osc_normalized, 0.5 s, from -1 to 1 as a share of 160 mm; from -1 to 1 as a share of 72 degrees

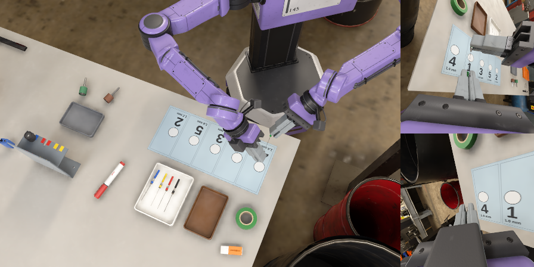R 584 -300 88, 47 40 -79, -48 -64 -60, 7. L 522 -235 89, 20 -74 -65, -48 -65 59, 5. Camera 914 -465 1152, -38 1 -92, 21 98 -7

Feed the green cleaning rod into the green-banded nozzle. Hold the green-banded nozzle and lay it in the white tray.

[0.000, 0.000, 0.000, 0.000, 0.000, 0.000, 0.84, 0.062, -0.053, 0.000, 0.000, 0.000, 0.000, 0.86]
